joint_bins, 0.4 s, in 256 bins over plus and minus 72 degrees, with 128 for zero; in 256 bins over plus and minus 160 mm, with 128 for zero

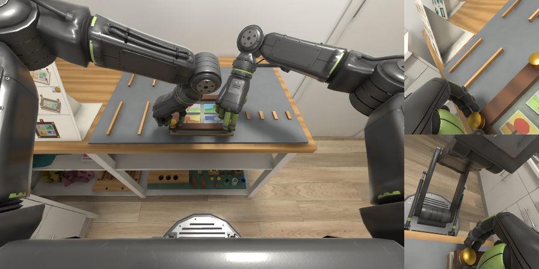R joints 94 28 -93 81 130 -96 -99, 423 -99 75, -1 0 -100, -89 45 1, 26, tips 15 27 124, 23 68 125, 6 68 125, -10 40 66, -21 39 60. L joints 114 11 -114 103 99 -103 161, 423 93 74, -1 1 -100, -21 -98 -1, 26, tips 15 -27 124, 24 -68 125, 6 -68 125, -10 -40 66, -21 -39 59. Torso joints 317. Base. Head 0 54. Camera 96 -2 456, 59 0 -81, 0 -100 0

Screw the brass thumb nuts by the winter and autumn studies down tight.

128 119 127 122 123 112 103 18 128 130 128 128 127 128 128 127 128 127 128 128 128 127 128 134 120 116 113 152 133 144 19 128 126 128 128 129 128 128 129 128 128 128 128 128 128 128 128 128 128 128 128 128
